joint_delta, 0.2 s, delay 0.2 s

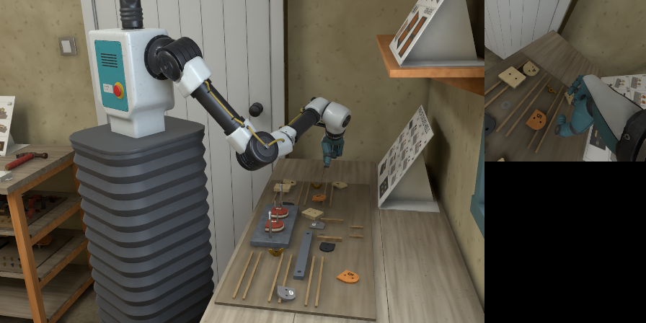R joints 17 32 92 54 -82 -31, 484 -348 922, -9 4 -100, 81 58 -5, 31, tips 16 15 107, 16 79 107, 6 44 74, -10 40 66, -22 39 59. Torso joints 440. Base. Camera -837 -1233 1486, 68 66 -32, 69 -73 -4

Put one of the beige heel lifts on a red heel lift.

R617366297230626716501t500500500i500500500m500500500r500500499l500500500 B500500500
